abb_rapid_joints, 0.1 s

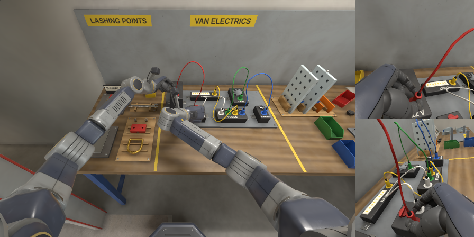R joints -5 48 -55 62 -23 -98 151, 641 -83 81, 76 -3 -65, 0 -100 5, 3, tips 17 35 124, 16 60 126, 6 45 63, -10 42 56, -22 42 51. L joints 18 62 -58 50 79 -38 24, 715 12 136, 4 -76 -65, -100 0 -5, 2, tips 15 -37 124, 15 -62 126, 6 -45 63, -10 -43 56, -22 -42 51. Torso joints 554. Base. Head 0 49. Camera 111 1 613, 66 0 -75, 0 -100 0
T_ROB_R: MoveAbsJ [-5.3,48.1,-55.3,61.8,-23.4,-98.2,151.2], vmax, fine, tool0;
T_ROB_R: g_MoveTo 2.7;
T_ROB_R: Set_thumb [16.7,34.7,124.1];
T_ROB_R: Set_index [16.4,59.8,126.2];
T_ROB_R: Set_middle [6.3,45.1,62.9];
T_ROB_R: Set_ring [-10.2,42.5,56.2];
T_ROB_R: Set_little [-22.0,41.9,51.1];
T_ROB_L: MoveAbsJ [17.7,61.9,-57.5,49.7,79.1,-38.2,24.2], vmax, fine, tool0;
T_ROB_L: g_MoveTo 1.6;
T_ROB_L: Set_thumb [15.3,-37.2,124.1];
T_ROB_L: Set_index [15.3,-62.2,125.6];
T_ROB_L: Set_middle [6.3,-45.4,62.6];
T_ROB_L: Set_ring [-10.1,-43.1,56.0];
T_ROB_L: Set_little [-22.1,-42.1,51.0];
Set_torso [554.2];
Set_base [0.0,0.0,0.0];
Set_head [0.0,48.6];

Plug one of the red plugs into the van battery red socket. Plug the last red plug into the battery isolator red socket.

T_ROB_R: MoveAbsJ [-5.8,48.1,-55.4,60.4,-23.3,-97.8,151.4], vmax, fine, tool0;
T_ROB_R: g_MoveTo 0.0;
T_ROB_R: Set_thumb [17.6,53.5,116.9];
T_ROB_R: Set_index [19.1,38.8,118.0];
T_ROB_R: Set_middle [6.3,45.4,63.1];
T_ROB_R: Set_ring [-10.6,42.0,56.4];
T_ROB_R: Set_little [-21.6,41.9,51.0];
T_ROB_L: MoveAbsJ [17.4,61.4,-57.4,48.9,79.4,-38.0,23.2], vmax, fine, tool0;
T_ROB_L: g_MoveTo 0.0;
T_ROB_L: Set_thumb [16.2,-57.2,116.1];
T_ROB_L: Set_index [19.3,-41.2,118.6];
T_ROB_L: Set_middle [6.2,-45.5,62.5];
T_ROB_L: Set_ring [-10.2,-43.2,55.6];
T_ROB_L: Set_little [-21.7,-42.1,51.0];
Set_head [0.1,48.6];
